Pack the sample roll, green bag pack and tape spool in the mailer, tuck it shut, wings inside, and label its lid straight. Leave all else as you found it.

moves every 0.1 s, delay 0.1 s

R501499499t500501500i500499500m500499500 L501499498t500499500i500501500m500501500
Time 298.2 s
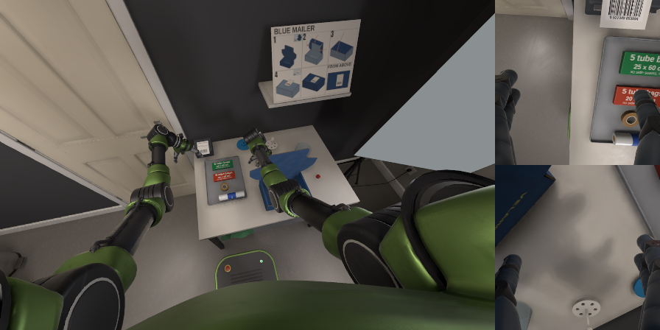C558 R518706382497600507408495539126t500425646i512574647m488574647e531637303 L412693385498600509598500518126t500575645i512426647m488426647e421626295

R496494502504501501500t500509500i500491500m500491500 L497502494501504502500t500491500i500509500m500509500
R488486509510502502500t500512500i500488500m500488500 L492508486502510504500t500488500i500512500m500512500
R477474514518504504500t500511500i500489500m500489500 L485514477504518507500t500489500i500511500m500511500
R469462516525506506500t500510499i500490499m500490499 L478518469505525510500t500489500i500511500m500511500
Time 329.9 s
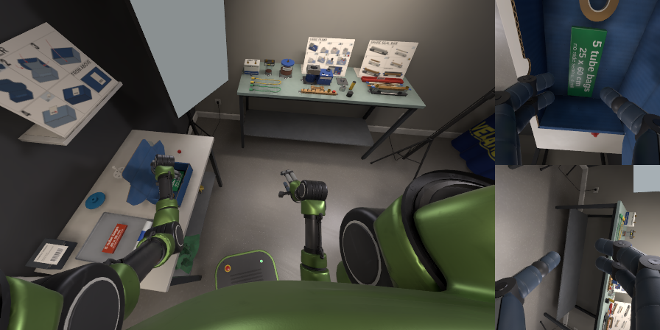C558 R543675341476555580484416552039t500471645i512528647m488528647e547650222 L388707361504598521401501511051t500534645i512466647m488466646e429646268

L520482439513498493500t500501500i500500501m500501500
L515485437513497493500t500504501i500498500m500498500
L505487436512497493500i500498500m500498500
L494491436510496493500
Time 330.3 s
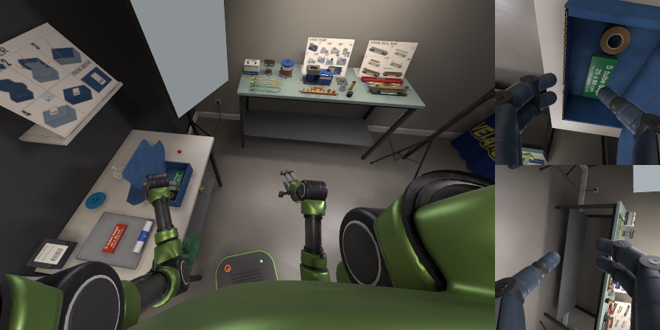C558 R543675342476555580484416552039t500471645i512528647m488528647e547650222 L394701341510592537401508509048t500533645i512468647m488468646e436654242

L480497440507496493500
L470503445505495493500
L462509449503495494500
L457513453502496494500
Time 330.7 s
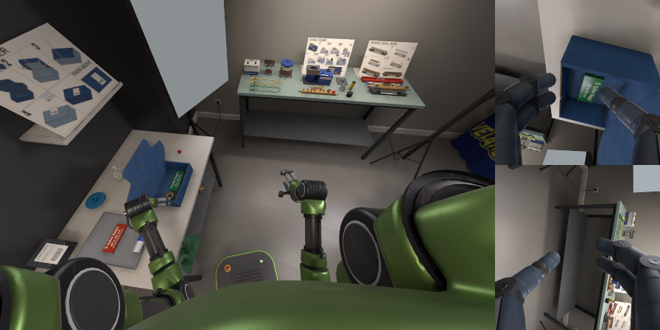C557 R542675342476555580485416552039t500471645i512528647m488528647e547650223 L387700321516587546401516505049t500533645i512468646m488468646e445655225

L455515454502497493500
L454515455502499492500
L453515455504503490500
L455516457507507489500
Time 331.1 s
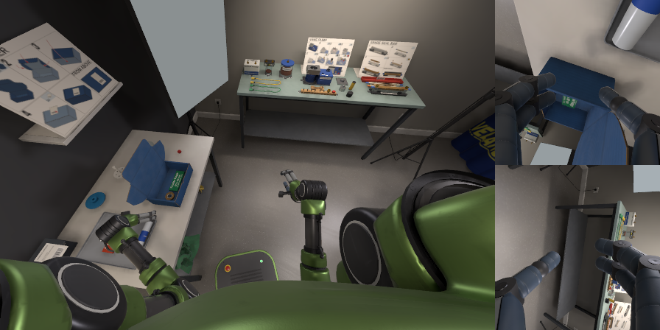C557 R543675342476555580484416552039t500471645i512528647m488528647e547650223 L371705304523584549403525503049t500533645i512468646m488468646e447655227

L466521468507507492500
L480526480506506495500
L492520491
L498510497
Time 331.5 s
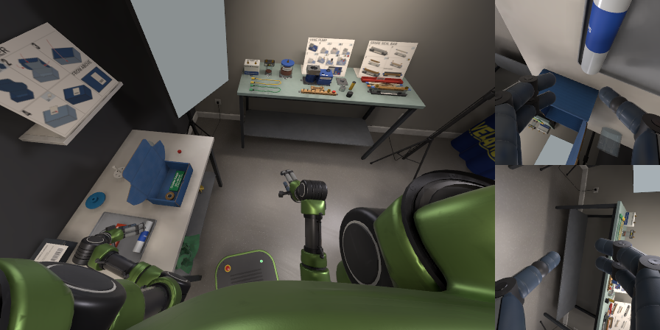C557 R543675342476555580484416552039t500471645i512528647m488528647e548650223 L361713294536577553407534513049t500534645i512468646m488468646e438655233

L501502499
hold
hold
L501505500
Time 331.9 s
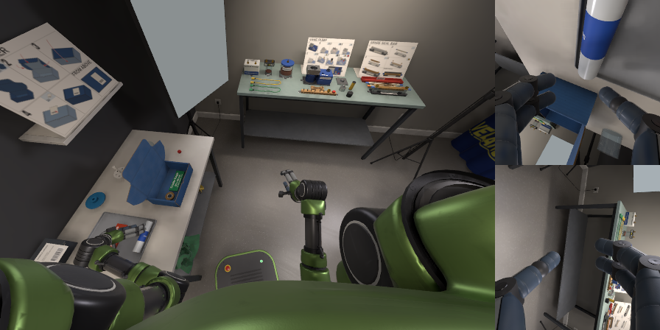C557 R543675342476555580484416552039t500471645i512528647m488528647e547650223 L360714294536577553407534513049t500534645i512468646m488468646e437655233

L502512501
L502520503
L503525503
L502525503
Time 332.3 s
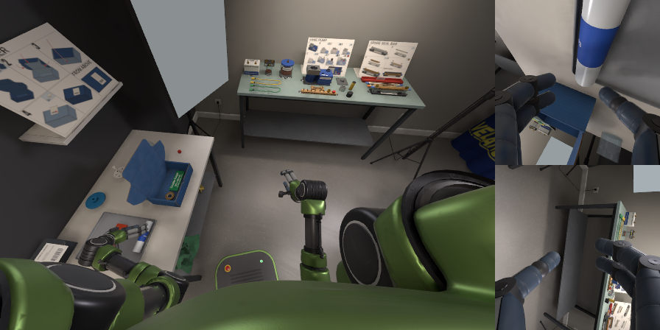C557 R543675342476555580484416552039t500471645i512528647m488528647e547650223 L360719295536577553407534513049t500534645i512468646m488468646e436655233

L502522501
L501517500
L501512500
L501507500
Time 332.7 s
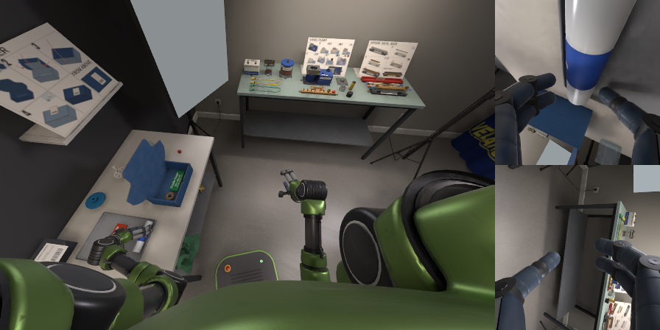C557 R543675342476555580484416552039t500471645i512528647m488528647e547650223 L361727295536577553407534513049t500534645i512468646m488468646e435655234

hold
hold
Lt500496500i500504500m500504500
Lt500488500i500512500m500511500
Lm500511500
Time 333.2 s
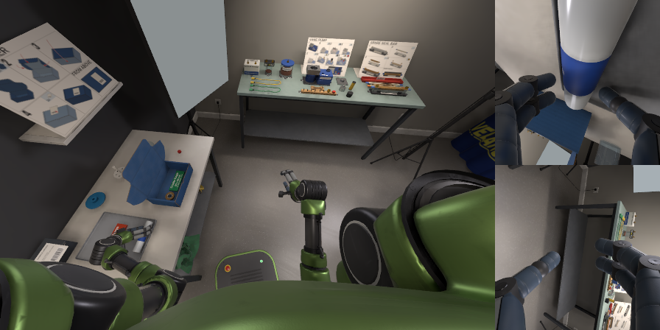C557 R543675342476555580484416552039t500471645i512528647m488528647e547650223 L361728296536577553407534513048t500533645i512468646m488468646e434655234

Lt500489500i500512500m500511500
Lt500498500i500502500m500501500
Lt500491496i500507497m500505498
Lt500484493i500514495m500510496
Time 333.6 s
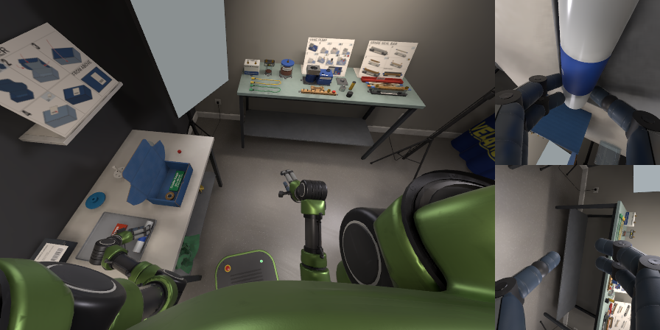C557 R543675342476555580484416552039t500471645i512528647m488528647e547650223 L361728296536577553407534513028t500523646i512477647m488479646e435655234

Lt500481492i500517494m500513496
Lt500481493i500519494m500514496
Lt500482493m500513496
Lt500488496i500515495m500508498
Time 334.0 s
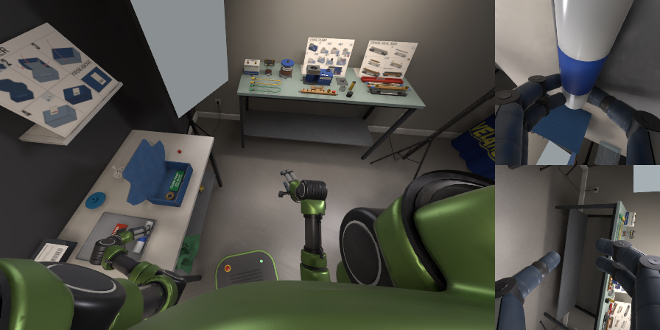C557 R543675342476555580484416552039t500471645i512528647m488528647e547650223 L361728296536577553407534513025t500520644i512477647m488481645e435655234

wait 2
L499484498i500514496
L499468498
L505453502499499500500
L514449509498497500500t500487496i500515495
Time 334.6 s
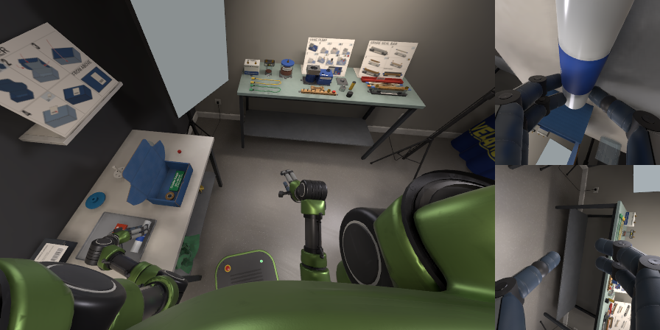C558 R543675342476555580484416552039t500471645i512528647m488528647e547650222 L361722295536577553407534513025t500521644i512477647m488481646e436655233

L527453520498495501500t500485495i500517494m500510497
L536462529499493502500t500483493i500518493m500512496
L541471537499492502500t500482493i500519493
L541477542500492502500t500481493m500513496
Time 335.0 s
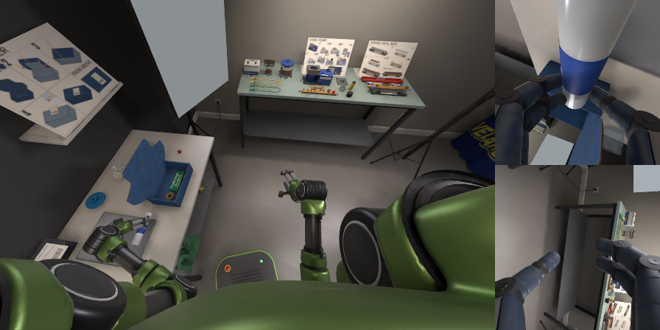C557 R543675342476555580484416552039t500471645i512528647m488528647e547650223 L372705305530579553405532505024t500520644i512477646m488481645e445655229

L537482547500493503500i500519493
L531487552500495503500
L524492556499497502500
L518496559498498502500
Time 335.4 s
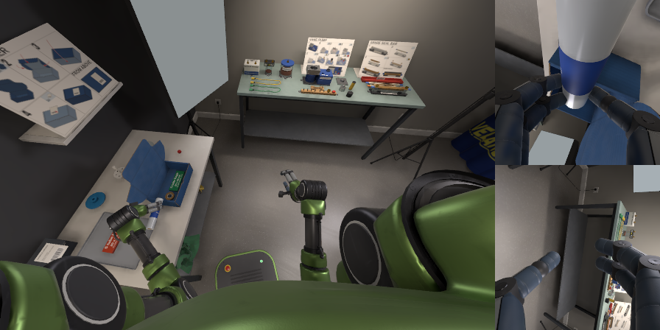C557 R542675342476555580484416552039t500471645i512528647m488528647e547650223 L383700323523581554404529498024t500520644i512477646m488481646e443655228

L512498561498500503500
L508498562499502504500
L505496562500504506500
L503495562502505507500
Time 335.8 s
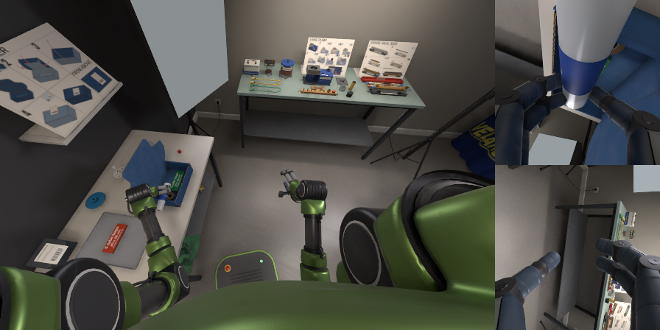C558 R543675342476555580484416552039t500471645i512528647m488528647e547650222 L386700342520583553403525498024t500520644i512477646m488481646e437655237

L500495562504507509500
L498498559505508511500
L497507547505508510500
L498515532504506507500
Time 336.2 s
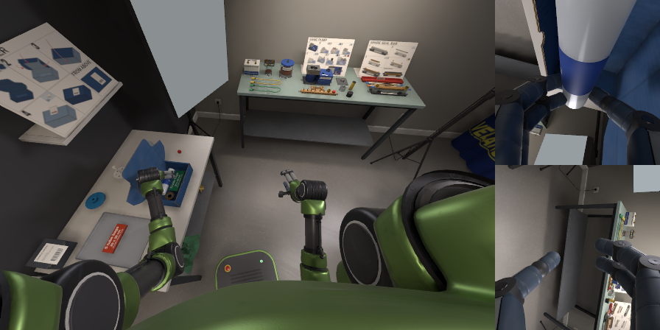C558 R543675342476555580484416552039t500471645i512528647m488528647e547650222 L386700364515583554401514507024t500520644i512477646m488481646e431652252

L499514515503504504500
hold
hold
hold
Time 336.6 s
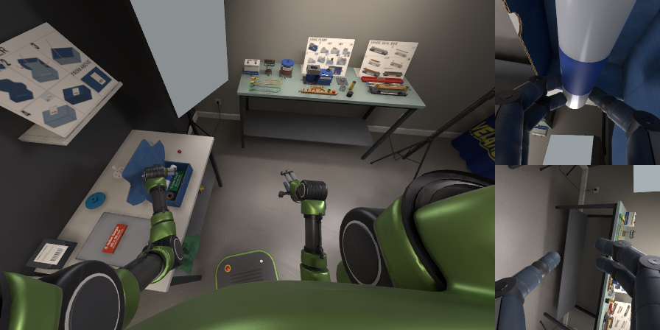C558 R543675341476555580484416552039t500471645i512528647m488528647e547650222 L385704370514582556401509512024t500520644i512477646m488481646e429650257

L500499499
L500501500
L500506500
L500513499
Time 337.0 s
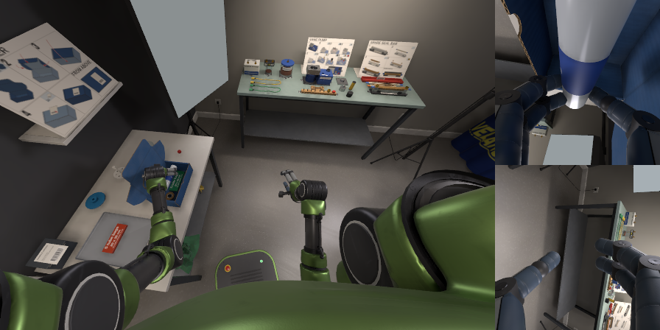C558 R543675342476555580484416552039t500471645i512528647m488528647e547650222 L385704370514582556401509512024t500520644i512477646m488481646e429650258

L499522499
L499530498500499500500
L500534498
L500533499
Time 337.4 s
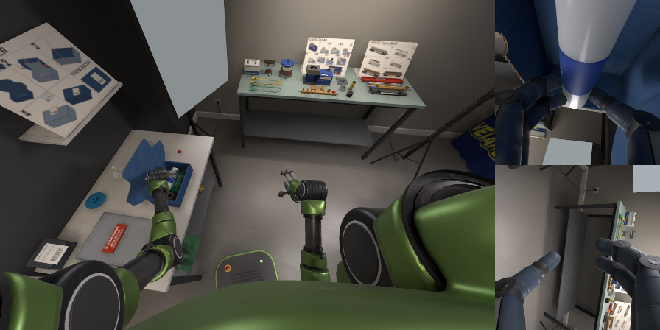C558 R543675342476555580484416552039t500471645i512528647m488528647e547650222 L385713370514581556401509511024t500520644i512477646m488481646e429650259

L500527499
L500521499
L500515499
L501511499t500486496i500515495m500510497
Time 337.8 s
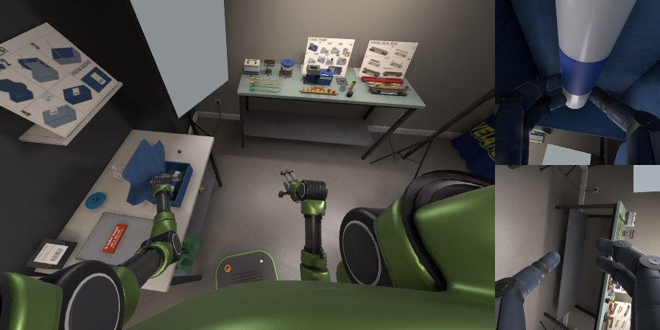C558 R543675342476555580484416552039t500471645i512528647m488528647e547650222 L385723370514581556401509511024t500520644i512477646m488481646e428649261

Lt500495499i500505499m500503499
Lt500501500i500499500m500499500
Lt500502500i500498500m500498500
L500500499t500503500i500497500m500497500
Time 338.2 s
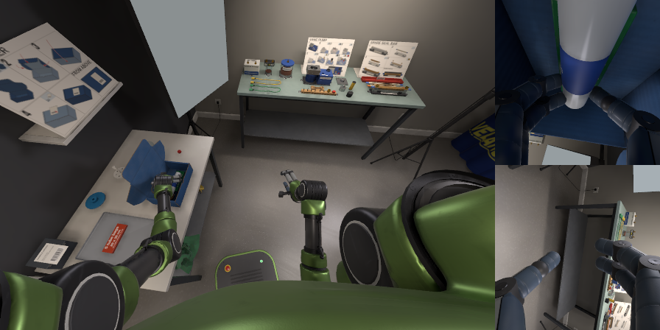C558 R543675342476555580484416552039t500471645i512528647m488528647e547650222 L385725370514581556401509511027t500522645i512476647m488480646e427649262

Lt500504500i500496500m500496500
Lt500507500i500495500m500491501
Li500497500m500491501
Lm500494501
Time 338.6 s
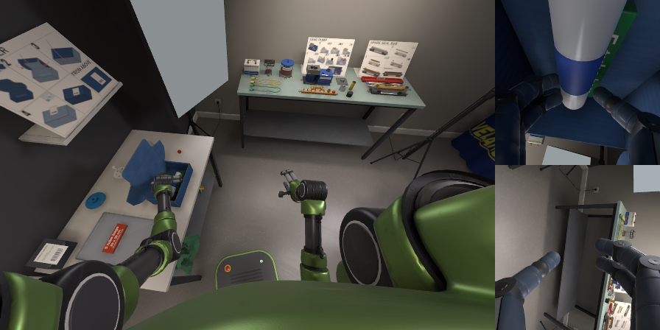C558 R543675342476555580484416552039t500471645i512528647m488528647e547650222 L385725370514582556401509511038t500528645i512472647m488474646e427649262

Lm500498500
hold
hold
Lt500500501
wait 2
R488496503499500500500 L500487500
R475492507 L500473500500499500500
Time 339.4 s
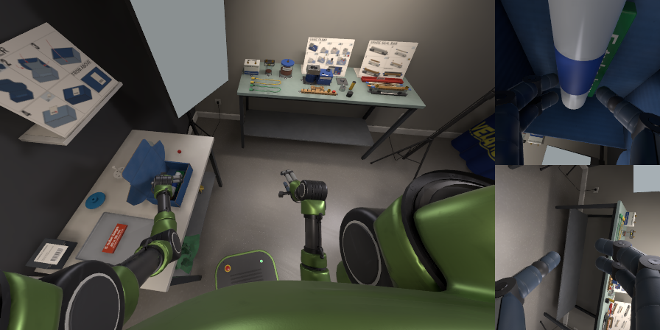C558 R543675342476555580484416552039t500471645i512528647m488528647e547650222 L385725370514582556401509511043t500530646i512471647m488471646e427649262

R459489512498499500500 L505456499501497498500
R449488515 L513448497501495494500t500502500i500498500m500498500
R443487517498499501500 L527450493503489487500
R441487517 L539459488503484481500
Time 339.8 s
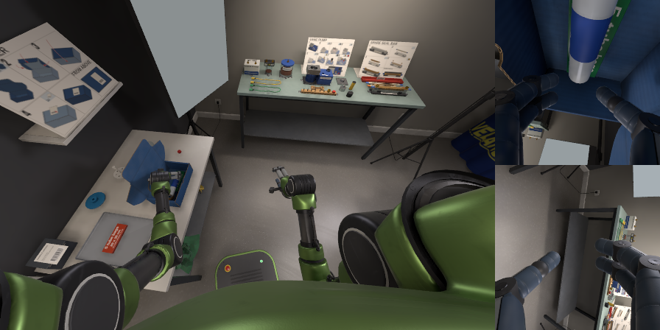C558 R530672346476556579484417554039t500471645i512528647m488528647e552652229 L386712370514581557401511508043t500530646i512471647m488470646e429650258

R440488516 L546472483504479477500
R439488515 L547482480503477476500
R439488514501500500500 L544489477502475476500
R439488514 L540492476501474476500
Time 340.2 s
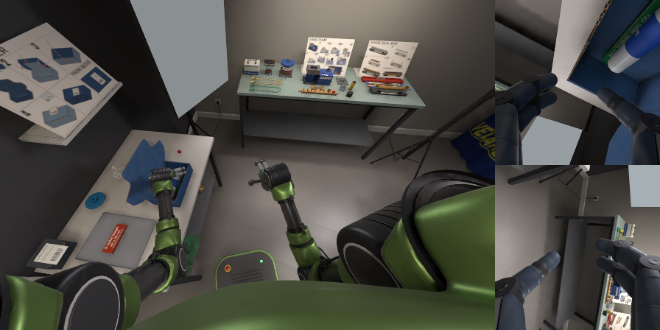C558 R509668352476557579484418555039t500471645i512528647m488528647e552655244 L401700365519574565407535487046t500532646i512469647m488469646e434653250

R439489513 L534494474500473477500
R439488512501499501500 L529495473498473478500
R439488512502499501500 L524496472497472479500
R440488512 L520497472496472479500
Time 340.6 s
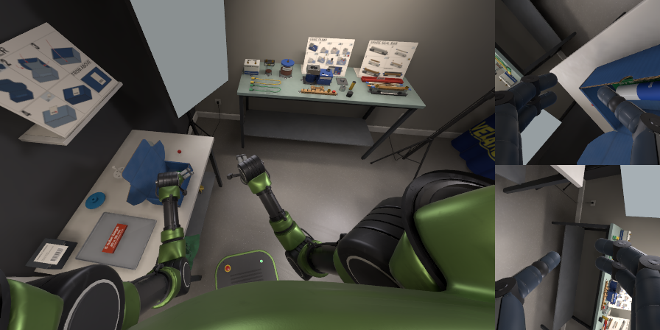C558 R487664357477556579484417554039t500471645i512528647m488528647e544654258 L413698357516569571429558460046t500532646i512469647m488469646e438654241

R448489511501500500500 L515497472495472479500
R458490509 L511497473494473479500
R475493505 L506495476494474479500
L502494479494474478500
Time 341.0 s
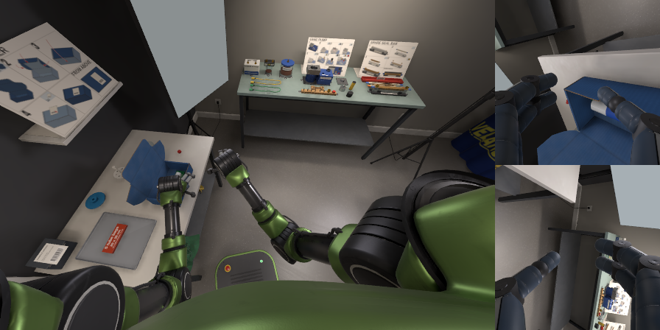C558 R468661361477555580484416553039t500471645i512528647m488528647e532652269 L419697347509569572464569437046t500532646i512469647m488469646e440655235

L497492484494476476500
R501499499 L494490489495477474500
L491489494496479473500
L489489497498481472500
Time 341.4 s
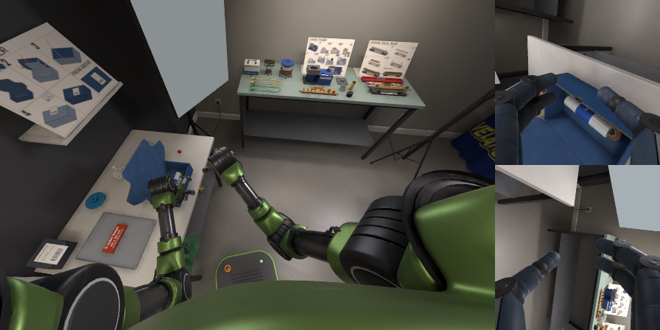C558 R465660362476555580484416553039t500471645i512528647m488528647e530651270 L419694341507572569505569428046t500532646i512469647m488469646e440655234

L488490499499482471500
L489490501500483470500
L491491501500483470500
L492492501500483470500
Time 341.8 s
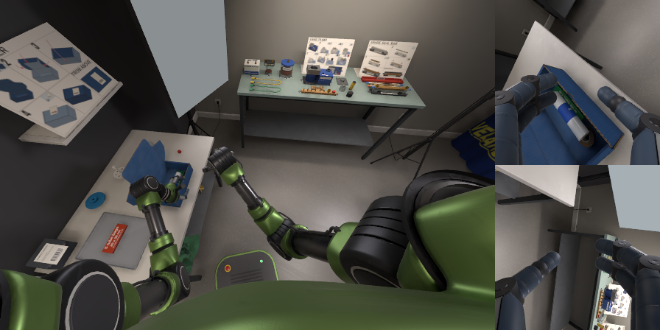C558 R465660362476555580484416553039t500471645i512528647m488528647e530651270 L415691341516569570545558432046t500532646i512469647m488469646e437655238

L494493500500483470500
L495494499499484470500
L497495498498484469500
L498495497498485470500
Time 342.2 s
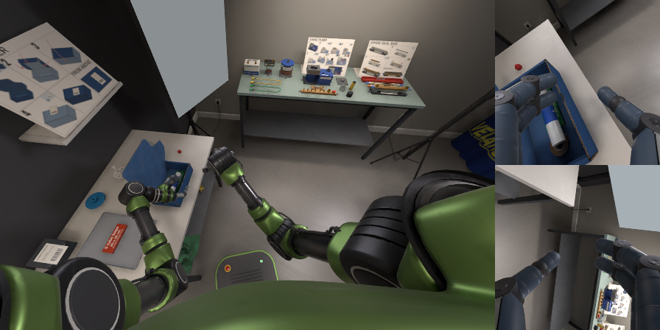C558 R465660362476555580484416553039t500471645i512528647m488528647e530651270 L412688341526562574576535445046t500532646i512469647m488469646e435654239

L499496497497487474500
L500497497498490479500
L501498498498494487500
L501499498
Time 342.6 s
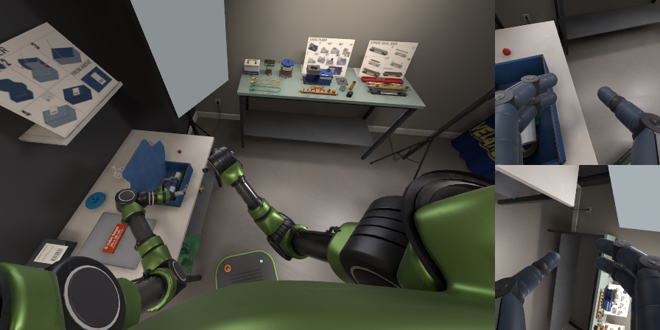C558 R465660362476555580484416553039t500471645i512528647m488528647e531651270 L412687341533555577591506458046t500532646i512469647m488469646e434654239

L501499499500499498500
hold
hold
hold
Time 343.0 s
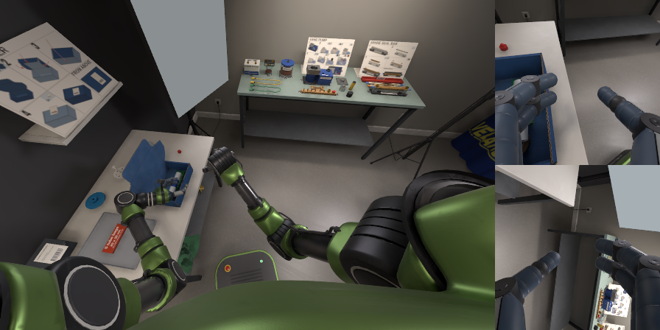C558 R465660362476555580484416553039t500471645i512528647m488528647e530651270 L412687341534553578592500460046t500532646i512469647m488469646e434654239

hold
hold
R502499499
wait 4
R501495499e500495500 L501494499e500495500
R501487499e500487500 L501486499e500487500
R501477499e500479501 L501477499e500479500
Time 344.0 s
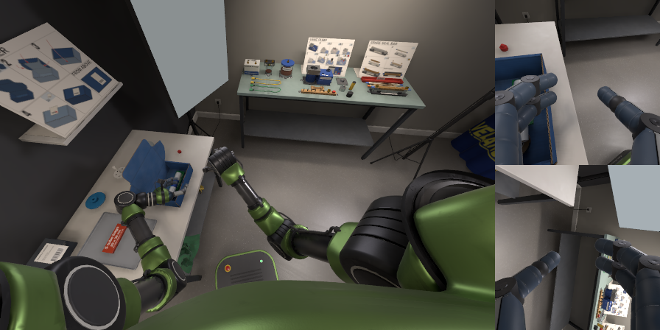C558 R465660362476555580484416553039t500471645i512528647m488528647e531651270 L412687341534553578592500460046t500532646i512469647m488469646e434654239

R501471499e499475501 L501471499e500475501
R501468499e498474502 L501469499e500474501
R501470499e499474501 L501470499e500475501
R502477499e501475500 L501476499e500475501
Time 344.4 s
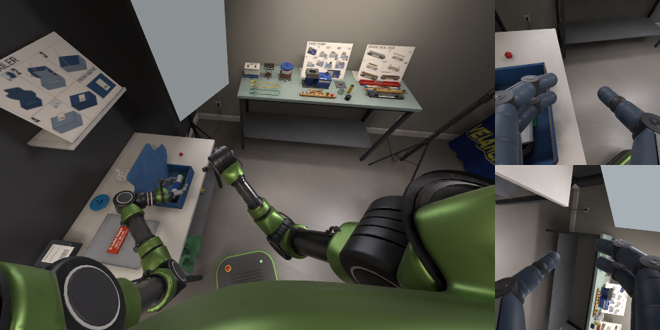C558 R465658362476555580484416552039t500471645i512528647m488528647e530651271 L412685341534553578592500460046t500532646i512469647m488469646e434654239

R502486499e502481498 L501486499e499480501
hold
hold
hold
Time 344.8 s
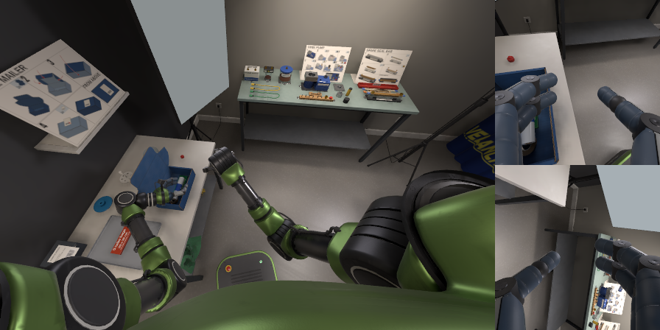C558 R465660362476555580484416553039t500471645i512528647m488528647e531651270 L412687341534553578592500460046t500532646i512469647m488469646e434654239

hold
B501499501
R501499499 B503496506
B507492515
B512486524
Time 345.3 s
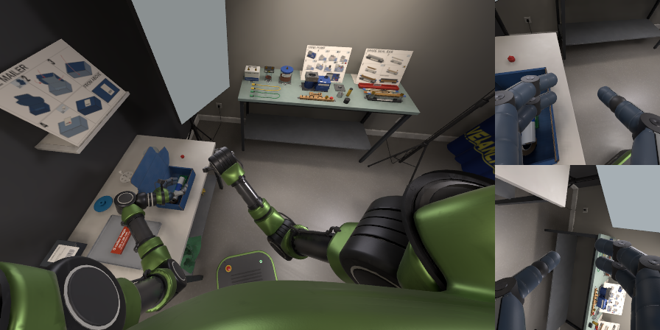C557 R465660362476555580484416552039t500471645i512528647m488528647e531651271 L412687341534553578592500460046t500532646i512469647m488469646e434654240

B517481532
B521477539
B525473547
B528469554
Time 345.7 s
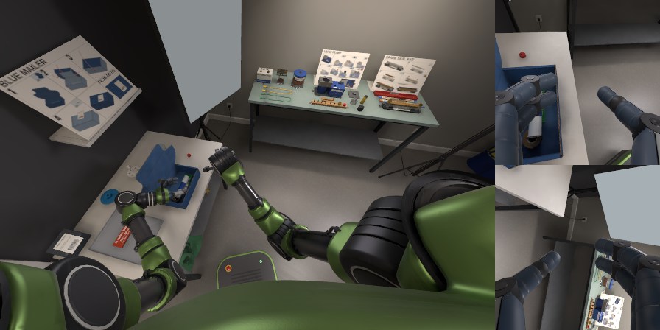C557 R466660362476555580484416552039t500471645i512528647m488528647e531651271 L412687341534553578592500460046t500532646i512469647m488469646e434654240

B532465560
B535463566
B538461571
B540458575
